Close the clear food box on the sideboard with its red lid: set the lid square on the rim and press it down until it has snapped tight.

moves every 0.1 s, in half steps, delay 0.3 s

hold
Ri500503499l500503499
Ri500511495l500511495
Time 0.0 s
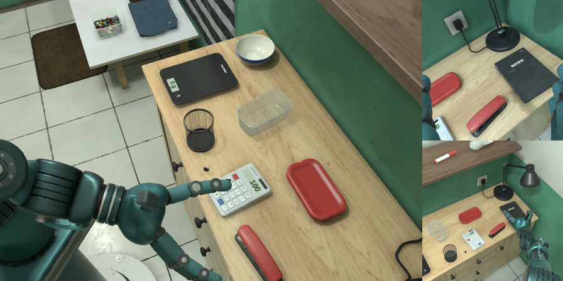C554 R495641309593536488480520404126t500424645i535574647m512574647r488574647l465574647

Ri500517491l500517491
Ri500521487l500521487
Ri500516489l500516489
Ri500511492l500511492
Ri500507495l500507495
hold
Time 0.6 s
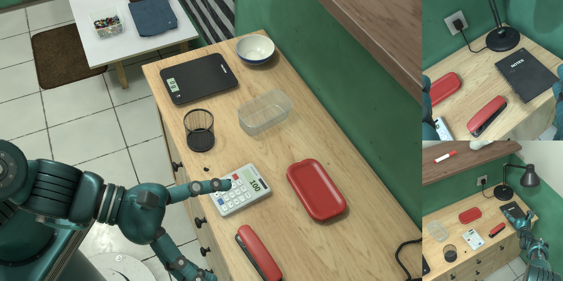C554 R495641309593536488480519404126t500424645i535593637m512574647r488574647l465593637

Ri500502498l500502498
R506504507499502502500t500504500m500496500r500496500
R518510515500506504500t500505500m500495500r500495500
R531518526500510506500
R538524536500514506500t500501500m500501500r500501500
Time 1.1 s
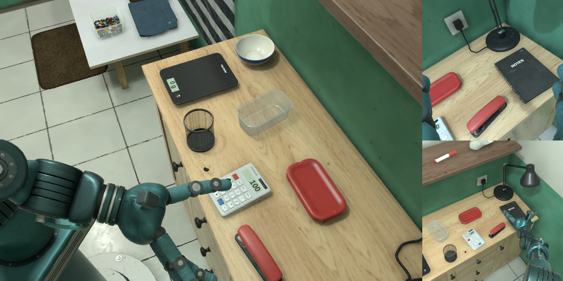C554 R495641309593536488480519404126t500424644i535601631m512574647r488574647l465601631

R542528541499516508500t500511503i500503498m500491502r500491502l500503498
R545530545499518508500t500502500i500505496m500498500r500498500l500505496
R551532547498520510500t500510503i500503497m500492502r500492502l500503497
R559538554498524510500t500497499i500502498m500503499r500503499l500502498
R564542558500526513500t500503500m500498500r500498500
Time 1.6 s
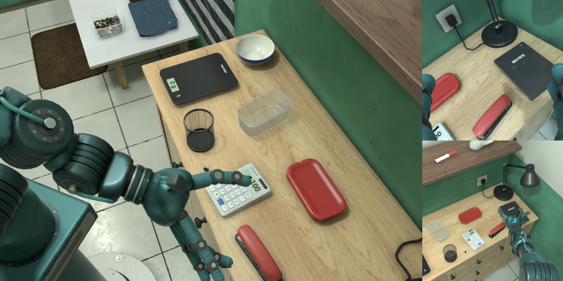C554 R503647317589541479469518407116t500431646i535599632m512566648r488566648l465599632

R572550565499528515500t500495498i500503497m500504498r500504498l500503497
R575554569499530515500t500497498i500504496l500504496
R576560571497530514500m500503499r500503499
R576564571497530514500i500503498l500503498
R575566567499530515500
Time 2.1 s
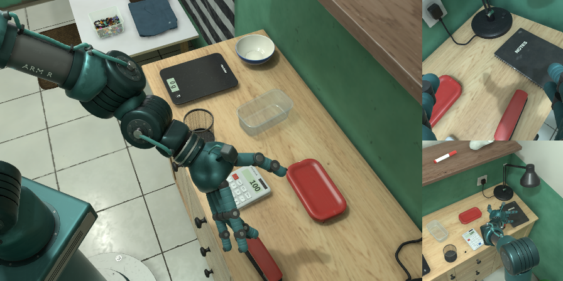C554 R518657331577550461449513415114t500432646i535599632m512565647r488565647l465599632

R574568566499530515500i500503497l500503497
R572568563499528515500
R570570563499528515500
R569574560499528515500
R563574555499526515500
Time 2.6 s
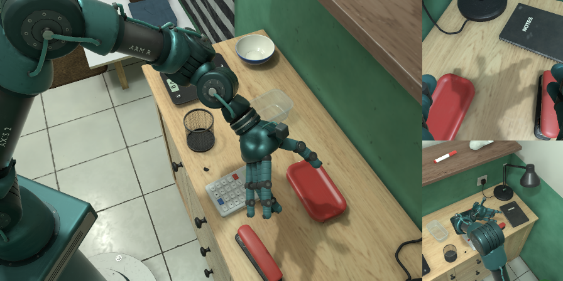C554 R537674348558558442427504431118t500431644i535602630m512567647r488567647l465602630

R556570549498524512500
R547560541498520510500
R537548531500516506500
R528538521500512504500
R520526516499508504500
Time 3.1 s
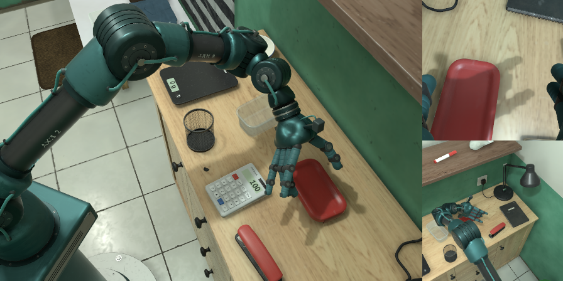C554 R551692362535563431414493450119t500430644i535603629m512567647r488567647l465603629

R513520511499506504500
hold
hold
hold
hold
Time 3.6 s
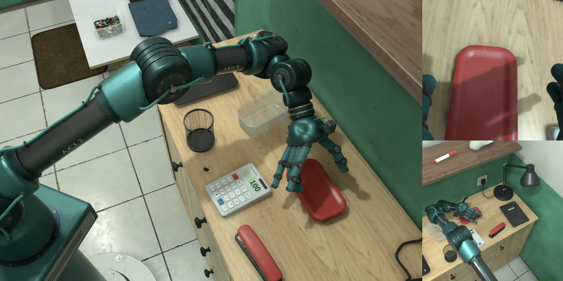C554 R557700367526564428410489458119t500430644i535603629m512567647r488567647l465603629

R502518501496500499500
R504538500493500497500
R504556500489500496500
R503554499489500494500t500502500m500498500r500498500
R500550500491500496500m500499500r500499500
R500540500t500510503i500498502m500493502r500493502l500498502
